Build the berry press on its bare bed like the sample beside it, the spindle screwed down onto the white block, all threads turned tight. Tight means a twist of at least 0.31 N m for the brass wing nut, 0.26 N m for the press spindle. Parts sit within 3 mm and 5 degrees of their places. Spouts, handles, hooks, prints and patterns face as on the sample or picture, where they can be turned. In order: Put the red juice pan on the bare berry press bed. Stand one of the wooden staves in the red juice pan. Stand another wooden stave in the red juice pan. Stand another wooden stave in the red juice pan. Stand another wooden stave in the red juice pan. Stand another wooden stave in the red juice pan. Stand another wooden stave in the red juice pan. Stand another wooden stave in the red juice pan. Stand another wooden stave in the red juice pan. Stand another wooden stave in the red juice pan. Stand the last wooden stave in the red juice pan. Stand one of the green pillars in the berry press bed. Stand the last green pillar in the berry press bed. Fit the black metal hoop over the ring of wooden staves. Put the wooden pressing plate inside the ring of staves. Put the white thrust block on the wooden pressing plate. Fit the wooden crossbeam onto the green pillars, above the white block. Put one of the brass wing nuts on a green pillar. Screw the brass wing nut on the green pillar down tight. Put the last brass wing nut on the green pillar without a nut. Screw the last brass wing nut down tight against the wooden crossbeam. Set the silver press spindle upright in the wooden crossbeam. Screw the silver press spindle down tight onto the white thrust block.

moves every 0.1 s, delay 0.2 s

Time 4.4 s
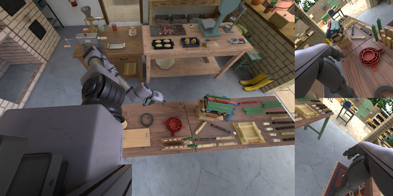C563 R610678135500600500600500506096t515488623i526605624m505606625r484606622l460602603e507641148 L515679328500600500400500495096t515512623i526395624m505394625r484394622l460398603e425596362 E586563

hold
L501500501
L503500503500499500500
L507500506501498500500
L511500510501497501500
L516500513501495501500
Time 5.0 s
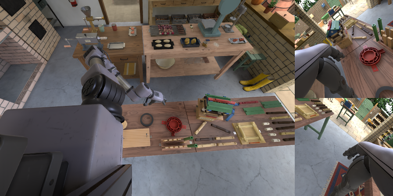C563 R610678136500600500600500506096t515488623i526605624m505606625r484606622l460602603e507641148 L517679330500600501400500493096t515512623i526395624m505394625r484394622l460398603e426597362 E586563

L520499518501494501500
L522500516499494502500
L525498517499495503500
L527496514497495503500
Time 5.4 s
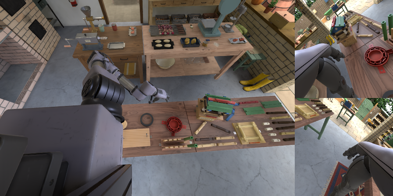C563 R610678135500600500600500506096t515488623i526605624m505606625r484606622l460602603e507641148 L525679336497600501401498485096t515512623i526395624m505394625r484394622l460398603e430603361 E586563

L528495510496496504500
L530492506494498504500
L532489499491501504500
L532485494490503504500
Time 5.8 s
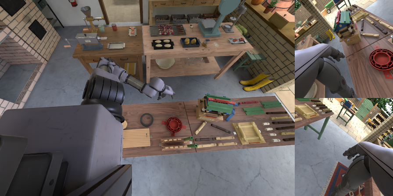C563 R610678135500600500600500506096t515488623i526605624m505606625r484606622l460602603e507641148 L537677340492599494402491480096t515512623i526395624m505394625r484394622l460398603e438613359 E586563

L532480488489506503500
L532475482487509502500
L531470478486512501500
L529466475486515499500
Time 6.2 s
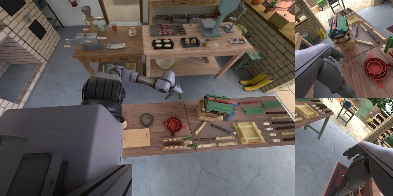C563 R610678135500600500600500506096t515488623i526605624m505606625r484606622l460602603e507641148 L551668335485596478402483491096t515512623i526395624m505394625r484394622l460398603e452622357 E586563

L526463474487516498500
L521461474488517497500
L517461475489517495500
L514462478491516495500
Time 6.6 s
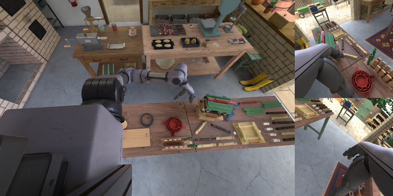C563 R610678135500600500600500506096t515488623i526605624m505606625r484606622l460602603e507641148 L562653323480591464403486518096t515512623i526395624m505394625r484394622l460398603e469625355 E586563

L510467481492514495500
L507471484493513495500
L504478489495510496500
L503485493497506498500
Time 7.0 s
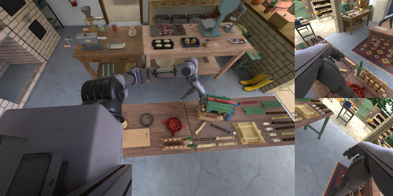C563 R610678135500600500600500506096t515488623i526605624m505606625r484606622l460602603e507641148 L566638314478588458409497541096t515512623i526395624m505394625r484394622l460398603e479624353 E586563

L501493496498503499500
hold
hold
L500500500
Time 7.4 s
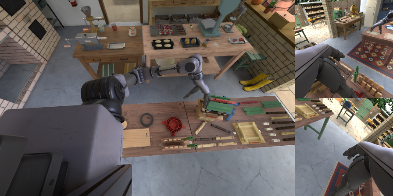C563 R610678135500600500600500506096t515488623i526605624m505606625r484606622l460602603e507641148 L567633312477587457412500547096t515512623i526395624m505394625r484394622l460398603e482624353 E586563

hold
R498498501501499500500
R494492505502498501500
R488485510504496502500
R482476516507492502500
R477470520510489503500
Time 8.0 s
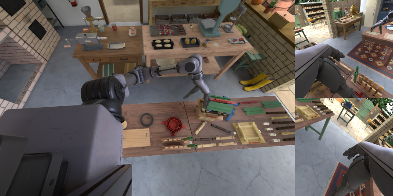C563 R608675137499600502600501508096t515488623i526605624m505606625r484606622l460602603e505641146 L567633312477587456412500547096t515512623i526395624m505394625r484394622l460398603e482624353 E586563

R472464523512487505500
R470461525513486505500
R469459527514485505500
R469460527515486506500
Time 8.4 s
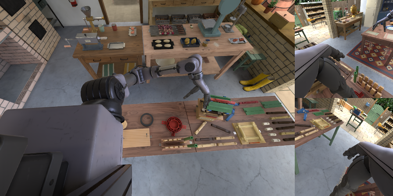C563 R597662147493598516597503525096t515488623i526605624m505606625r484606622l460602603e500637135 L567633312477587456412500547096t515512623i526395624m505394625r484394622l460398603e482624353 E586563

R469460527515486506500
R471462525513486505500
R474466523512488505500
R480473518510491504500
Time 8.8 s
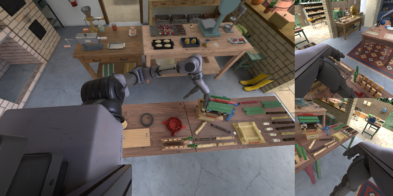C563 R584645159481593532589503545096t515488623i526605624m505606625r484606622l460602603e496629122 L567633312477587456412500547096t515512623i526395624m505394625r484394622l460398603e482624353 E586563

R486481513507494503500
R492488508504496501500
R497495503
hold
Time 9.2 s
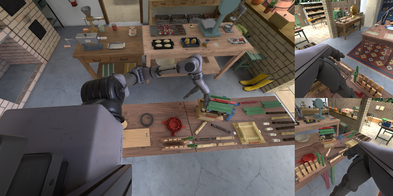C563 R576634166473588540583501556096t515488623i526605624m505606625r484606622l460602603e496624117 L567633312477587456412500547096t515512623i526395624m505394625r484394622l460398603e482624353 E586563

R500500500
hold
R500502500 L500501500
R500507500e500507500 L500507500e501508500
R500515500e500515500 L500516500e501516500
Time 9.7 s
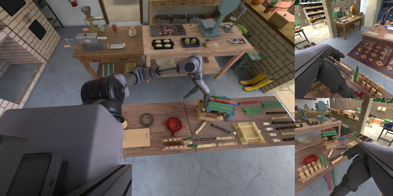C563 R575633167473587540583500556096t515488623i526605624m505606625r484606622l460602603e495624117 L567633312477587456412500547096t515512623i526395624m505394625r484394622l460398603e482624353 E586563

R500520500e500520500 L500520500e500520500
R500519500e500520500 L500519500e501520500
R500515500e501516499 L500515500e501516501
R500506500
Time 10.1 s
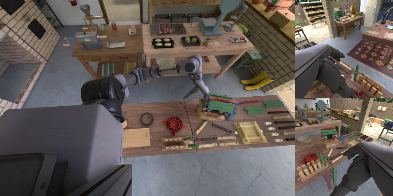C563 R579631164472587540582500557096t515488623i526605624m505606625r484606622l460602603e499623114 L570631309477587456411500546096t515512623i526395624m505394625r484394622l460398603e485623350 E586563

hold
hold
hold
hold
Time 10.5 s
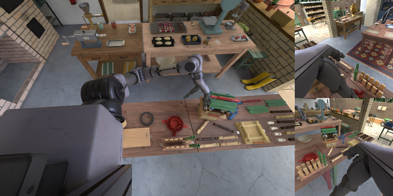C563 R579635170472587540582500557096t515488623i526605624m505606625r484606622l460602603e500626119 L570635315478587456411500546096t515512623i526395624m505394625r484394622l460398603e484626355 E586563

E498500
E486501
E462503
E431505
E401506
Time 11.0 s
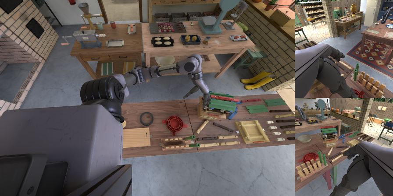C563 R579636170472587540582500558096t515488623i526605624m505606625r484606622l460602603e500626119 L569636315478587456411500545096t515512623i526395624m505394625r484394622l460398603e484626355 E585563

E374508
E355509
E343511
E340511
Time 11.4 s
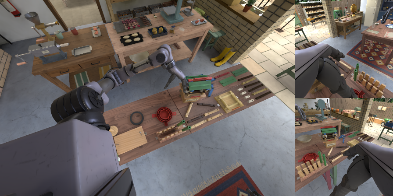C564 R599632201461587530561500580096t515488623i526605624m505606625r484606622l460602603e539623128 L545632336492587451401500516096t515512623i526395624m505394625r484394622l460398603e452622348 E560565

E347510
E364509
E389507
E419505
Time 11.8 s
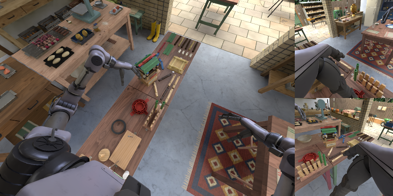C566 R599631264451587499497500600096t515488623i526605624m505606625r484606622l460602603e598622170 L473631336524587457413500451096t515512623i526395624m505394625r484394622l460398603e392622287 E521567

E452503
hold
hold
hold
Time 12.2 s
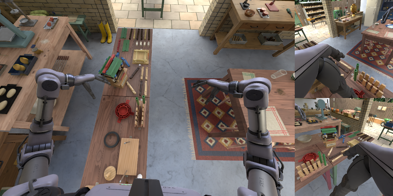C568 R578631307457587477453500588096t515488623i526605624m505606625r484606622l460602603e620622223 L433631315541587473444500417096t515512623i526395624m505394625r484394622l460398603e383621235 E501569

hold
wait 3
B498501497
B495503493
B492505487
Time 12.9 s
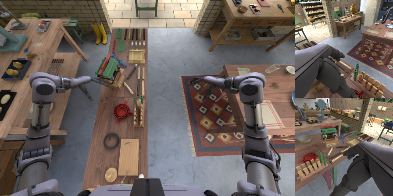C569 R572632310458587475448500586096t515488623i526605624m505606625r484606622l460602603e618623228 L427632310542587475449500414096t515512623i526395624m505394625r484394622l460398603e381623228 E500569

B489507482
B486509476
B482511471
B479513466
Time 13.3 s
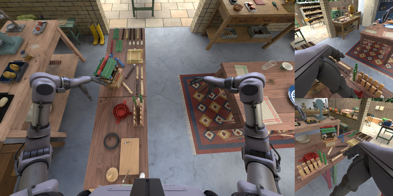C569 R578632307458587476450500587096t515488623i526605624m505606625r484606622l460602603e622623222 L433632310542587474447500415096t515512623i526395624m505394625r484394622l460398603e385623229 E500569

B476515462
B474517456
B472519452
B469521447
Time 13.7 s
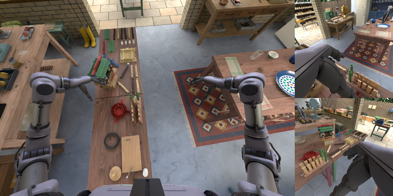C569 R576628304458587476451500587096t515488623i526605624m505606625r484606622l460602603e619618216 L431628308541587474446500416096t515512623i526395624m505394625r484394622l460398603e383618227 E500569

B466523444
B464524441
B461526436
B459527432
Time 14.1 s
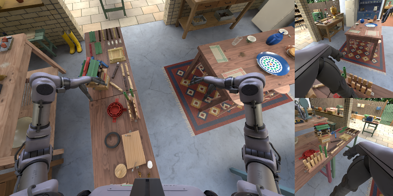C568 R577629302457587477453500588096t515488623i526605624m505606625r484606622l460602603e618619213 L432629309541587473444500417096t515512623i526395624m505394625r484394622l460398603e382619230 E500569

B458529429
B457530427
B455531424
B454532422
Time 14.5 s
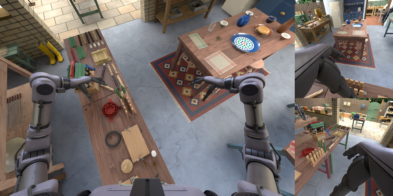C570 R575632298457587477453500588096t515488623i526605624m505606625r484606622l460602603e615622207 L430632306541587472444500417096t515512623i526395624m505394625r484394622l460398603e379623228 E500569

B453533420
B451535417
B450535417
B450535416
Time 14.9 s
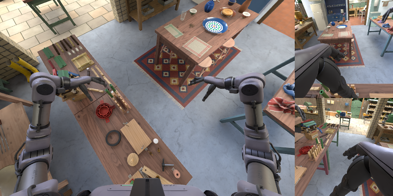C569 R574632300456587479455500590096t515488623i526605624m505606625r484606622l460602603e612622208 L429632311540587471442500419096t515512623i526395624m505394625r484394622l460398603e376622234 E500569

B450535414
R500501500499500500500 B450535414
B449536413
B449536414
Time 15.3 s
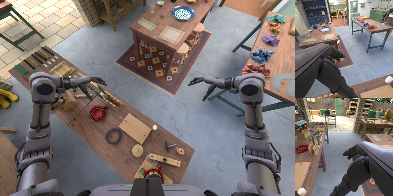C568 R575627302456587478455500589096t515488623i526605624m505606625r484606622l460602603e613618209 L429628312540587472442500418096t515512623i526395624m505394625r484394622l460398603e377618235 E500569

R499500500 L499500500 B450536415
B450536414
B451534418
B452533420
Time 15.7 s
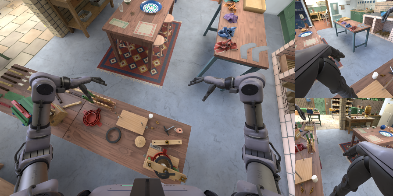C568 R575628296456587478456500590096t515488623i526605624m505606625r484606622l460602603e612619204 L430628308540587471442500419096t515512623i526395624m505394625r484394622l460398603e377619231 E500569

B454532422
B455531423
B456530426
B457530427
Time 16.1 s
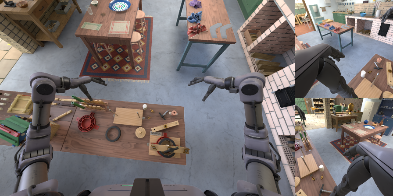C568 R572627303456587477454500589096t515488623i526605624m505606625r484606622l460602603e612617213 L427627312540587472443500418096t515512623i526395624m505394625r484394622l460398603e376617234 E500569

B458529430
B461527434
B463525439
B465523441
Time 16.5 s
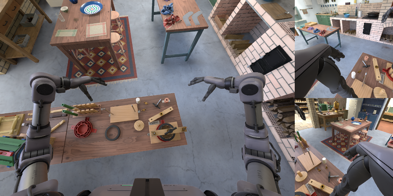C569 R578630301457587477453500588096t515488623i526605624m505606625r484606622l460602603e618620212 L432630309541587472444500417096t515512623i526395624m505394625r484394622l460398603e382620230 E500569

B468521447
B471519451
B473518454
B475516459
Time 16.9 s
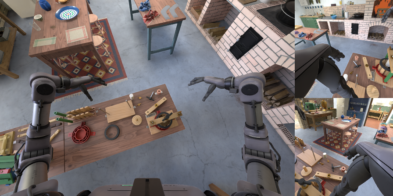C569 R573631307457587476452500588096t515488623i526605624m505606625r484606622l460602603e615622219 L428631312541587473445500416096t515512623i526395624m505394625r484394622l460398603e379621232 E500569

B478514465
B481512469
B484510474
B487508479
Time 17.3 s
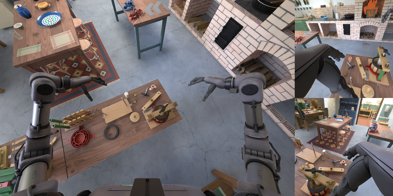C569 R574630306457587476451500587096t515488623i526605624m505606625r484606622l460602603e617621221 L429630311541587473446500416096t515512623i526395624m505394625r484394622l460398603e380621231 E500569

B491506485
B494504489
hold
hold
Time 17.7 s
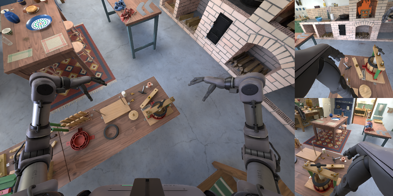C569 R573630308458587475450500586096t515488623i526605624m505606625r484606622l460602603e617620225 L427630310542587474447500415096t515512623i526395624m505394625r484394622l460398603e380620228 E500569

hold
hold
hold
hold
